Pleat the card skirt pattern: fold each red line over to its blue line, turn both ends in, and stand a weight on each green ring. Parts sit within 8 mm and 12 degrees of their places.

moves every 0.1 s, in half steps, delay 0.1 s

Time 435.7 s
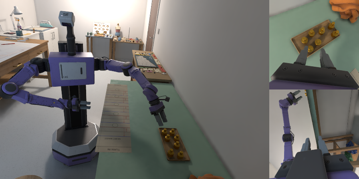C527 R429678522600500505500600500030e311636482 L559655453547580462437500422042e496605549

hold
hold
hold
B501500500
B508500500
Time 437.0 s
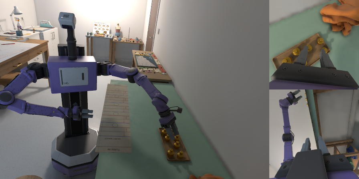C527 R441678492600500505500600500030e323636452 L572655424548579462437501422042e507606519

B540500501
B527500501
hold
hold
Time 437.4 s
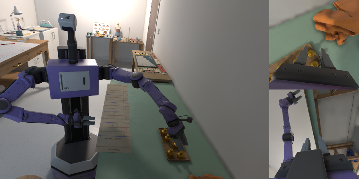C527 R448678475600500506500600500030e330636435 L579656407548580463438501422042e514606503

hold
hold
hold
hold
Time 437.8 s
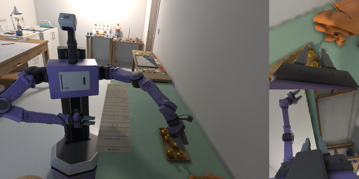C527 R448678476600500506500600500030e330636435 L579655408548579462438501422042e514606503

hold
hold
L500506500
L501514501
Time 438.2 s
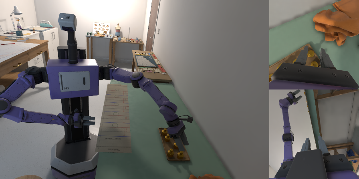C527 R448678475600500506500600500030e330636435 L579655408548579462438501422042e514606502

L504530502
L503542503
L506552503
L504556502499500501500
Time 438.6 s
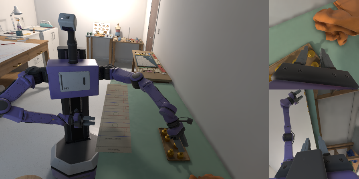C527 R448678475600500506500600500030e330636435 L579659408548579462438501422042e514608502

L506546503
L503534503
L503518503
hold
